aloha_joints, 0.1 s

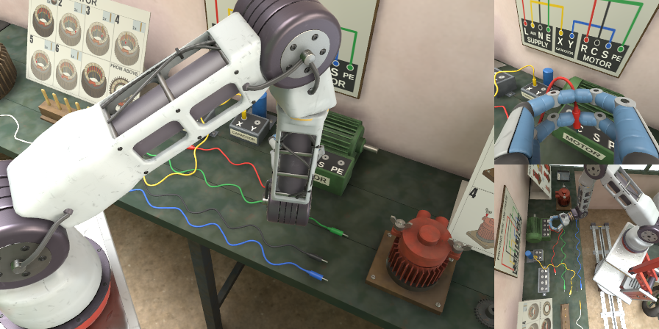R joints -1 61 121 124 75 -105, 743 208 166, 52 81 -28, 85 -47 22, 0, tips 18 -7 130, 18 3 130, -18 10 129, -18 -11 129. Torso joints 545. Base. Camera 344 -444 965, 25 60 -76, 91 -41 -2
[-0.011, 1.072, 2.114, 2.161, 1.316, -1.838, 0.00, 0.018, -0.007, 0.130, 0.018, 0.003, 0.130, -0.018, 0.010, 0.129, -0.018, -0.011, 0.129, 0.545, 0.000, 0.000, 0.000]

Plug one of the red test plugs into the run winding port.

[-0.084, 1.198, 2.100, 2.354, 1.564, -1.785, 0.00, 0.019, 0.009, 0.118, 0.018, -0.021, 0.109, -0.018, -0.013, 0.112, -0.018, 0.014, 0.111, 0.545, 0.000, 0.000, 0.000]
